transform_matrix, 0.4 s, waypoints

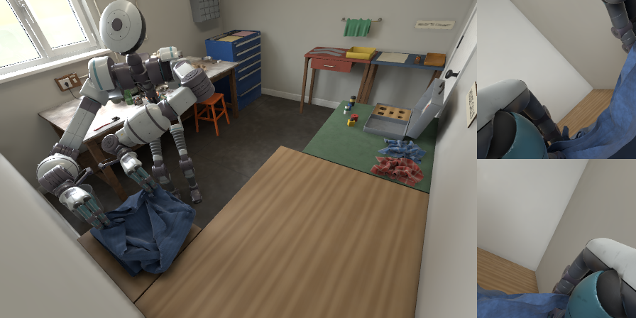R 945 -148 165, 47 43 -77, 70 35 62, 0, tips 22 53 150, 28 73 155, 6 70 153. L 819 3 157, 43 42 -80, -74 -33 -58, 3, tips 23 -50 150, 28 -74 154, 5 -73 154. Base. Camera 1538 239 797, -76 15 -63, 26 96 -8
right matrix: -0.539 0.698 0.471 0.945 0.831 0.350 0.432 -0.148 0.137 0.624 -0.769 0.165; gripper: 0.000; thumb: 0.022 0.053 0.150; index: 0.028 0.073 0.155; middle: 0.006 0.070 0.153
left matrix: 0.508 -0.743 0.435 0.819 -0.844 -0.331 0.421 0.003 -0.169 -0.581 -0.796 0.157; gripper: 0.003; thumb: 0.023 -0.050 0.150; index: 0.028 -0.074 0.154; middle: 0.005 -0.073 0.154
base: 0.000 0.000 0.000

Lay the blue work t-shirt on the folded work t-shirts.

right matrix: -0.552 0.647 0.525 0.889 0.820 0.306 0.484 -0.198 0.152 0.698 -0.700 0.100; thumb: 0.025 0.074 0.141; index: 0.029 0.051 0.146; middle: 0.007 0.062 0.150
left matrix: 0.521 -0.697 0.492 0.761 -0.834 -0.293 0.468 -0.046 -0.182 -0.654 -0.734 0.092; gripper: 0.000; thumb: 0.025 -0.072 0.141; index: 0.029 -0.054 0.146; middle: 0.006 -0.064 0.150
